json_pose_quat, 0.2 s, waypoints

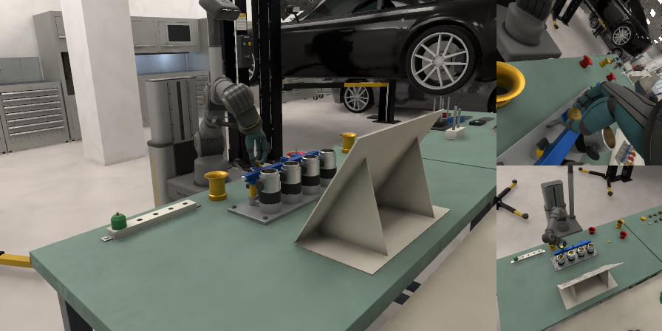R 451 -151 124, 0 0 -100, -26 97 0, 19, tips 13 22 104, 18 55 105, 3 53 105. Base. Camera 1188 -921 419, -68 68 -28, 71 70 -4
{"arm": {"position": [0.451, -0.151, 0.124], "rotation": [0.002, -0.130, 0.991, -0.002], "gripper": 0.019, "thumb": [0.013, 0.022, 0.104], "index": [0.018, 0.055, 0.105], "middle": [0.003, 0.053, 0.105]}, "base": [0.000, 0.000, 0.000]}

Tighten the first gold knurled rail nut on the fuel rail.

{"arm": {"position": [0.450, -0.151, 0.124], "rotation": [0.001, -0.130, 0.991, -0.001], "gripper": 0.002, "thumb": [0.014, 0.037, 0.100], "index": [0.017, 0.046, 0.102], "middle": [0.004, 0.048, 0.103]}}
